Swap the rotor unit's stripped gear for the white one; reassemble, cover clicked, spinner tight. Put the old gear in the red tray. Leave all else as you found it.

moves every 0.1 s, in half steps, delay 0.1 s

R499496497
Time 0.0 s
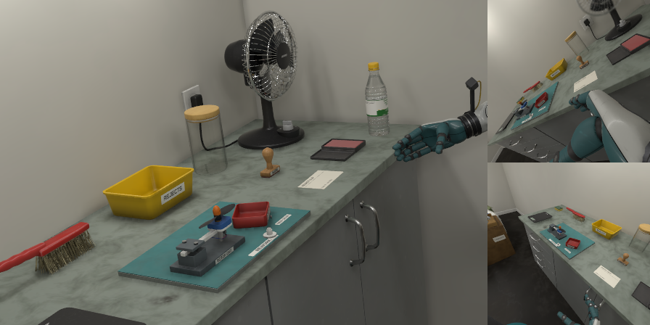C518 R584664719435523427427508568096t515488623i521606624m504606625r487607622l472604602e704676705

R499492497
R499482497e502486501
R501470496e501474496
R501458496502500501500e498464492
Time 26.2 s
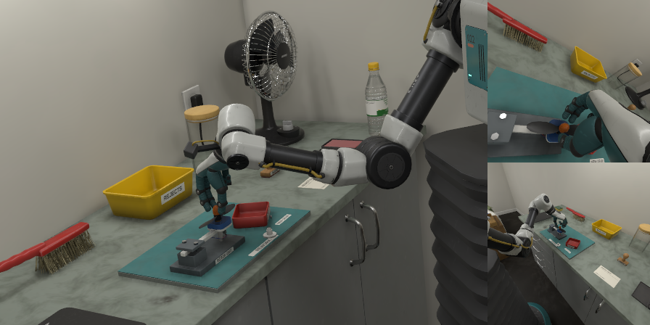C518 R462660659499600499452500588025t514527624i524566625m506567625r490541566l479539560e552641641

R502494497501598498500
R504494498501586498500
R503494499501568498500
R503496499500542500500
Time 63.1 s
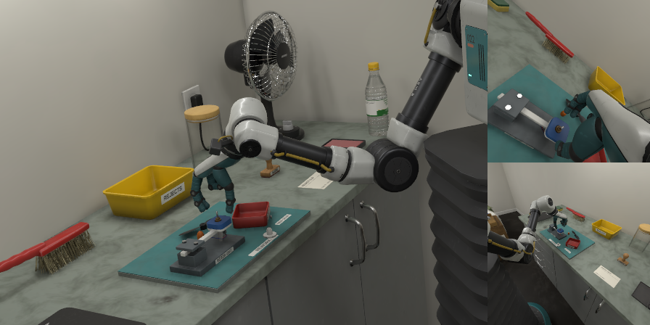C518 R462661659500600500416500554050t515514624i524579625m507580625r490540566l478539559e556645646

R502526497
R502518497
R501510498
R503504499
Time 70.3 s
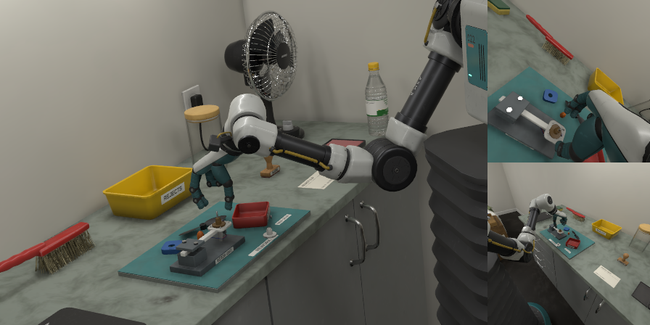C518 R462658658500600500415500553050t515514624i523579625m506580625r490540566l479539559e555644645

R504510498t500512500i500488500m500488500
R504518498t500512500i500488500m500488500
R504522498t500502500i500498500m500499500
R503524499t501511497i500494498m500495498r500501498l500500499
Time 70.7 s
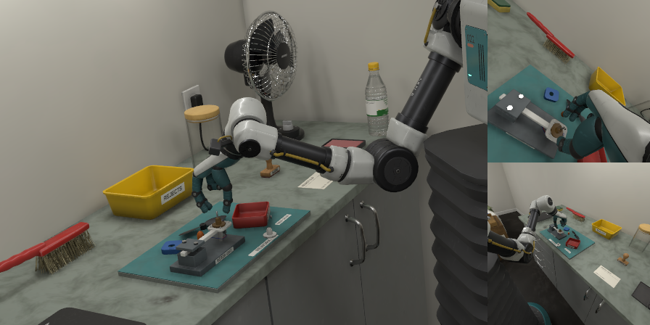C518 R462660658500600500415500553031t515523624i523569626m506569625r490540566l479539559e556644645

R503524499t500502499i500498499m500498499r500501500l501500500
R501516498t501512497i499492498m500492498r500500499l500500499
R501508498t502517495i499490498m500490497r500500497l501500497
Rt500499501i500502501m500501501r500500501l500500501
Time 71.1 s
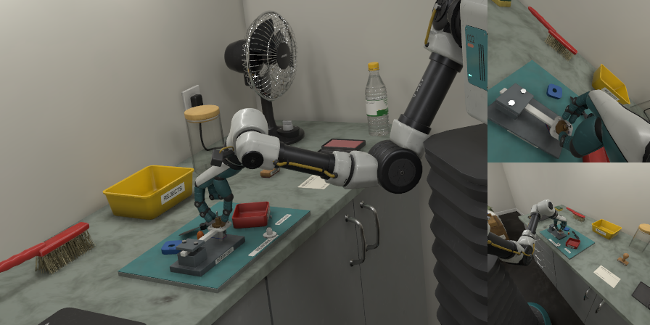C518 R462666658500600500415500553020t515530623i523565624m506565624r490541565l479539559e558646646

Rt500504499i500499500m500498500r500500499l500500499
Rt499489504i501506502m500506503r500500502l500500502
Rt499493502r500500501
Rt499492502r500500502
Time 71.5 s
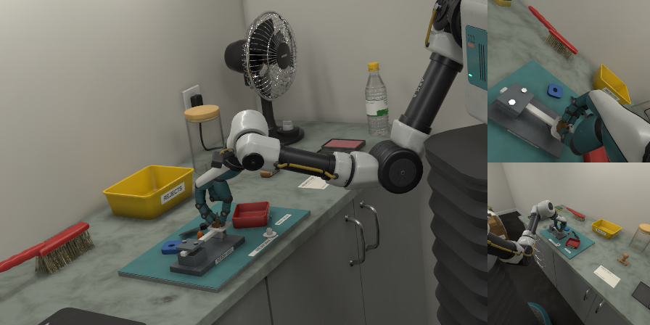C518 R462666658500600500415500553013t516535622i523562624m506562624r490540564l479539558e558646646

Rt500498500m500501500
R504496498t500506500i500495500m500495500
hold
Ri500495500m500495500
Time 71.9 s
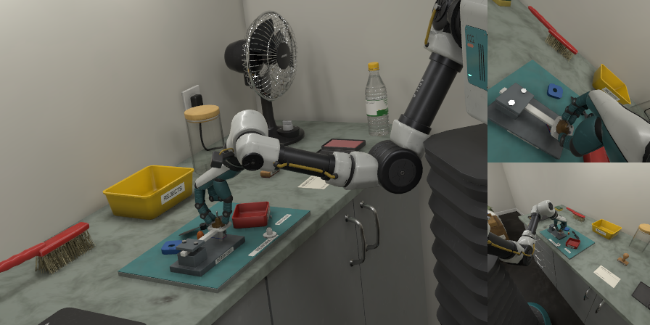C518 R462666658500600500415500553021t515528624i524564625m506565625r490540566l479539559e558646646

Rt500505500i500495500m500494500
Rt500504500i500495500m500495500
Rt500504500i500495500m500495500
Rt500499500i500494500m500500499
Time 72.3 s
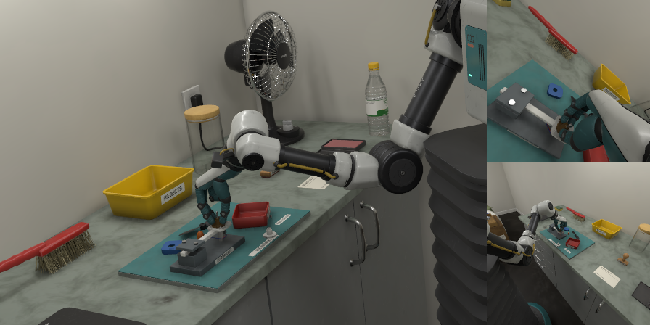C518 R462666658500600500415500553008t515535625i524557626m506558626r490540566l479539559e558646646

Rt500504499i500498500m500498499
Rt501509497i499497498m500496498r500500498l500500499
Rt501514495i498497497m500493497r500500497l501500497
R502494497t501510497i499497498m500494498
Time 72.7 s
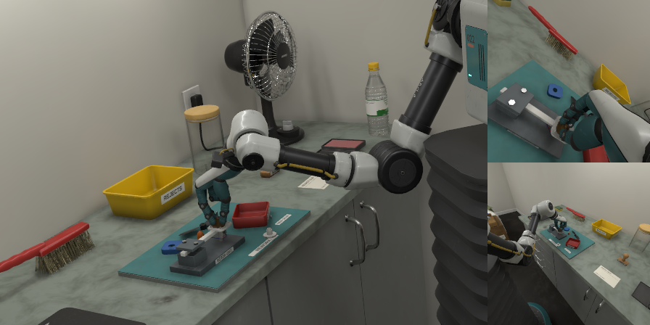C518 R462666658500600500415500553006t515535625i524555626m506558626r490540566l479539559e558646646

R501488498r500500497
R501480498i499496499r500500497l500500497
R501472498
R502464497r500500497
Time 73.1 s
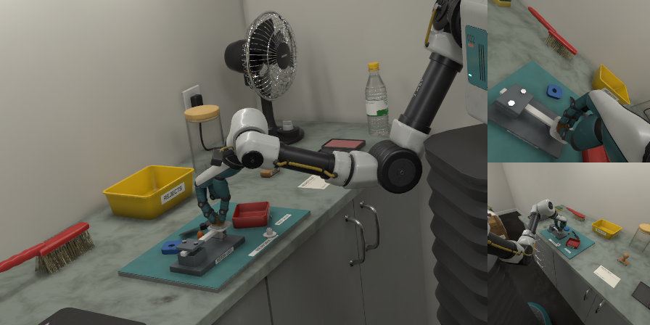C518 R462665658500600500415500553005t515536624i524555625m507557626r490540562l479539556e558646646

R502458497t501510497r500500497l500501498
R508462506500504500500
R515472520500510500500
R523482537500516500500m499494497r500501498l500501498
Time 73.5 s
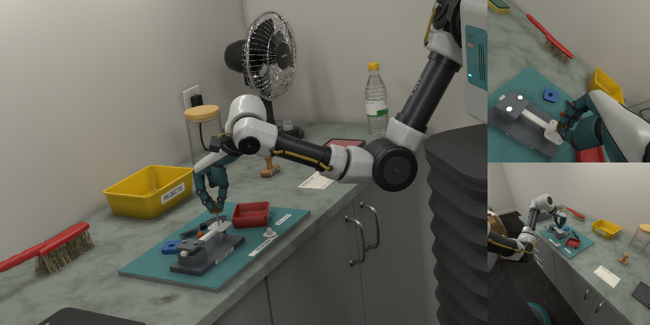C518 R463658659500600500416500554005t515537624i524555625m507557626r490540559l479540553e555644645

R533492551500522500500i499495498
R539498560500526500500
R543506568500530500500t501511496r499501499l500501499
R544514571501532498500m500494497
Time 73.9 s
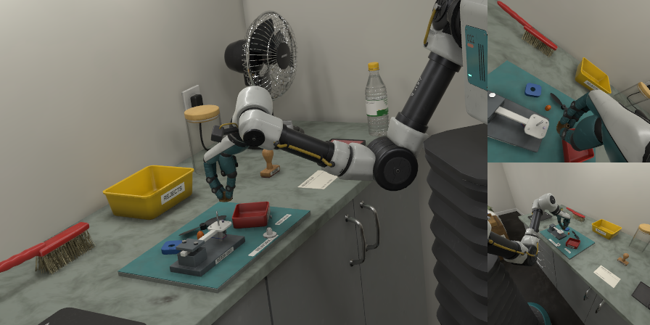C518 R469656669500600500425500566004t515537624i524555625m506557626r491541557l478541551e557646653

R543522568501530498500r499502499
R537532559500528500500t502511496m500493497
R530540545500526500500i499495498
R520540528501522498500t501512496
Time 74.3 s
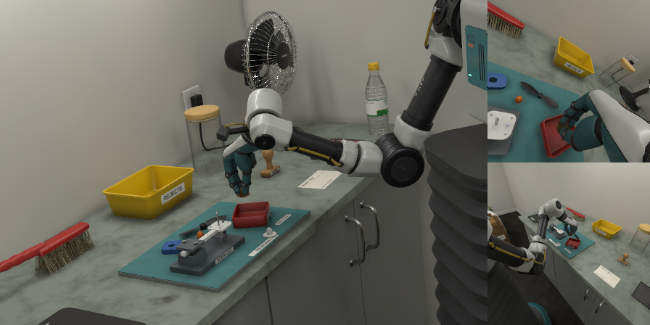C518 R477661684500600499442500582004t515537624i524555625m506557625r490542556l478542551e564649665

R512536515501516498500
R505524503502510501500
R503510499
hold
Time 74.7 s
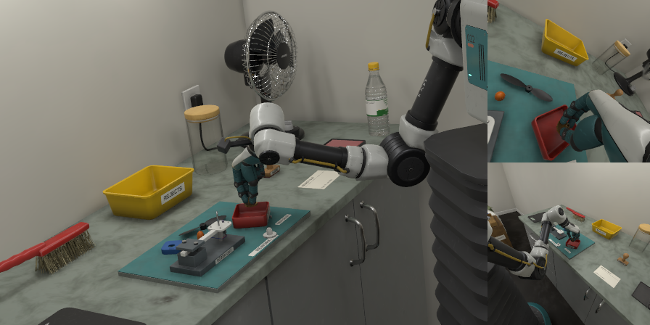C518 R480670689500600500453500588004t515537624i524555625m506557626r490543556l478542551e567650667

hold
R501502498501500498500
R498510499502500497500
R498518499
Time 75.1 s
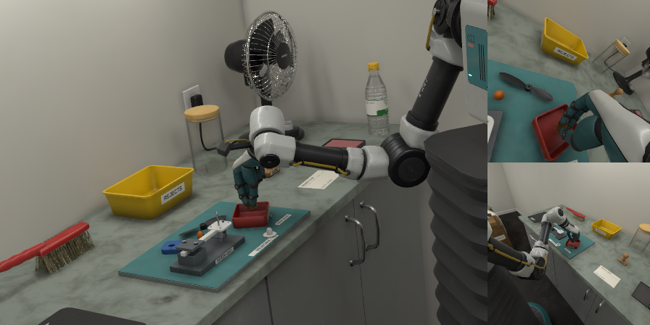C518 R480671689501600500454500589004t515537624i524555625m506557626r490543556l478542551e567650666

R499522497
R502522497
R504518498
R503512499
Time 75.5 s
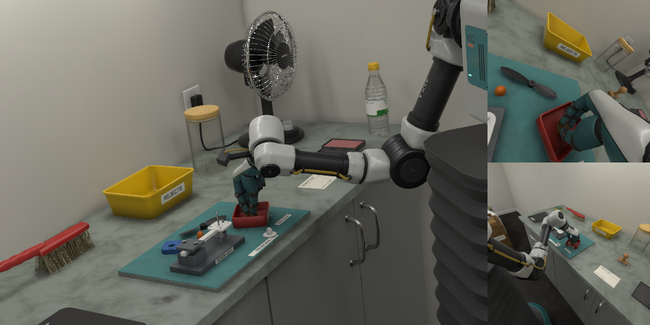C518 R480676689502600501454500589004t515537624i524555625m506557626r490543556l478542551e568651666

R501506498
hold
R501498498
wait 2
Rt501509498i499496499m500494498
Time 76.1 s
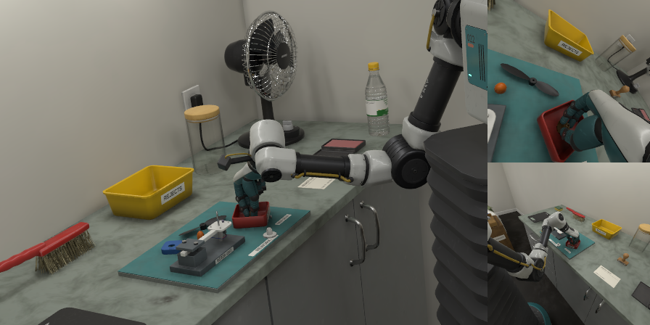C518 R480678689502600501453500589004t515537624i524555625m506557626r490543556l478542551e569651666

R501496498502498501500t500503499i500499499m500498499
Rt500499500i500501500m500501500
R502496497500502500500t500497500i500503500m500503500
R502492497t500496500i500504500m500504500
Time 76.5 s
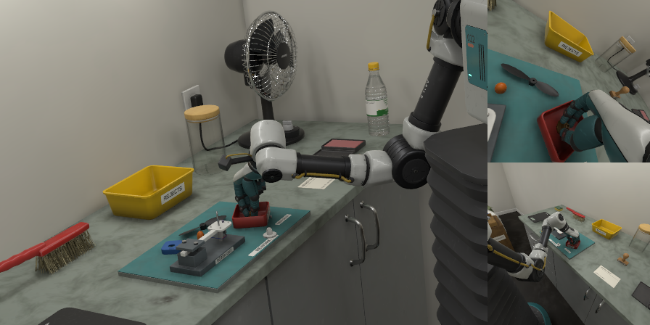C518 R480678689501600502453499588007t515535624i524556625m506558626r490543556l478542551e569651666

R501488498
R501480498t500499500i500503500m500503500r500499502l500499501
R503472495t500499500i500503501r501497503l501498505
R508472481r500498506l500499504
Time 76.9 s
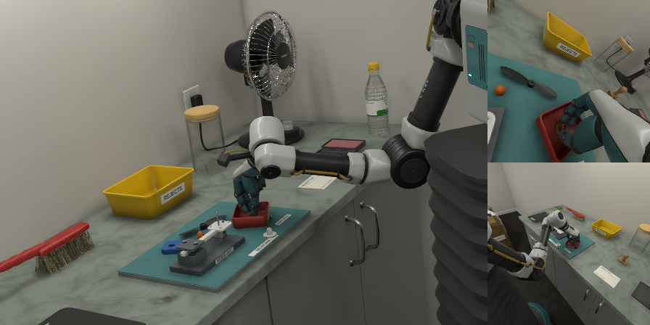C518 R480675689501600501454499589014t515532624i524560625m506562626r490542557l478541551e568651665

R516476462r500499504l501498504
R523484441499500502500r500500503l500499504
R529490425r500500502l501499504
R531498422r500500502
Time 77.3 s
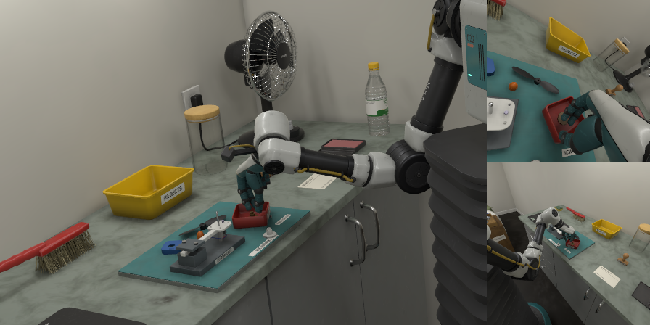C518 R483671679500600501454499589015t515532624i524562626m506563626r490540562l478539557e569652659

R527502429r500500502
R521508444r500500502l500500501
R514512461497500501500r500500502
R508508481r500500502
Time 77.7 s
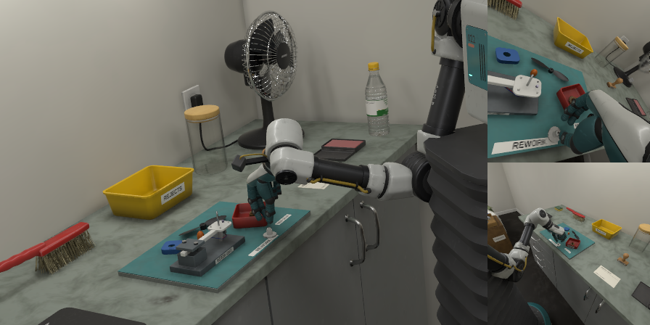C518 R488673665500600501454500589016t515532624i524562626m506563626r490540564l479539559e574653644

R504502493
hold
hold
R501502498t500496500i499504499m500503499
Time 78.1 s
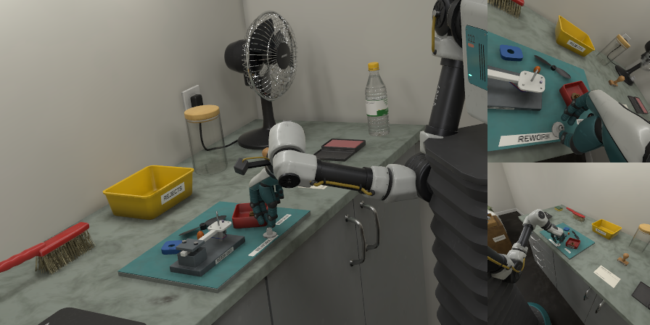C518 R489674664500600500454500589016t515532624i524562626m506563626r490540566l478539559e576653642

R501508498
R501516498i500503500
R501518498
R501516498
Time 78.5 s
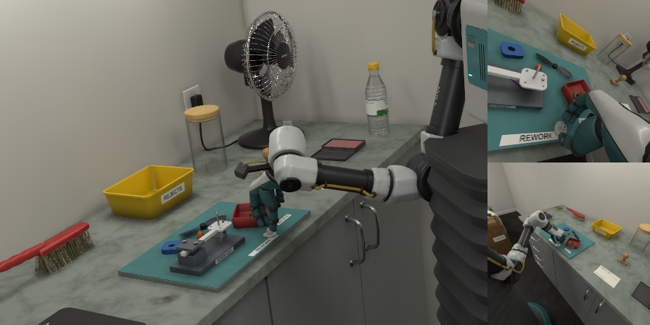C518 R489677664500600500454500589023t515528624i524566625m506565625r490540566l478539559e576653642

R501510498
hold
hold
hold
